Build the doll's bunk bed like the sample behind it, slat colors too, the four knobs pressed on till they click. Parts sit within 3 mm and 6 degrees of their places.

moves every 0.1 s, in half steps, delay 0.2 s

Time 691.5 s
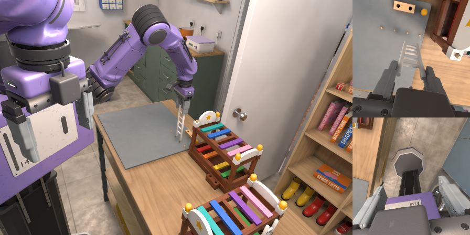C532 R459566331500600500449500414094e391536289 L521642488501600501550500413049e486537430

L495496372e443498416
L523496377e457508427
L556498387e479518441
L580500398497498501500e500516468
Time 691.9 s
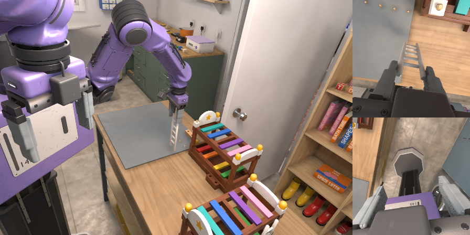C532 R459566331500600500449500414094e391536289 L515641466501600501550500413049e475534413

L601502410e520516493
L610502423
L616504431
L619506439
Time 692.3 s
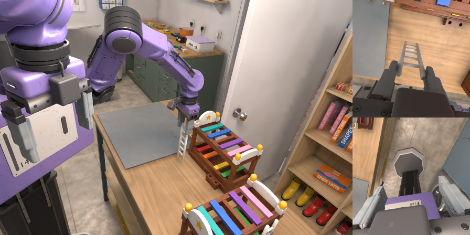C532 R459566330500600500449500414094e391536289 L527641448500600501551500414049e473537406

L621510443
L618514448e567552504
L595518460e556550503
L567520472
